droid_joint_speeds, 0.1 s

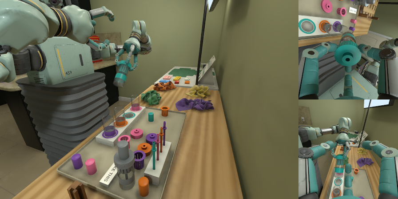R joints 69 58 -40 119 -49 53 -121, 399 -104 474, 0 100 0, 92 0 -39, 72, tips 0 -44 146, 38 22 147, -38 22 146. L joints 89 51 -63 127 -88 79 7, 372 68 325, 0 -71 -71, 64 -55 54, 53, tips 0 33 145, 30 -17 146, -30 -18 146. Torso joints 403. Base. Camera 739 -537 431, -35 85 -39, 93 37 -2

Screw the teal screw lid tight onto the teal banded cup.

[0.00, 0.00, 0.00, 0.00, 0.00, 0.00, 0.00, 0.49, 0.000, 0.000, 0.000, 0.000, 0.000, 0.000, 0.000, 0.000, 0.000, -0.30, 0.10, 0.40, -0.09, 0.42, -0.45, -0.15, 0.73, 0.000, 0.000, 0.000, 0.000, 0.000, 0.000, 0.000, 0.000, 0.000, 0.000, 0.000, 0.000, 0.00]
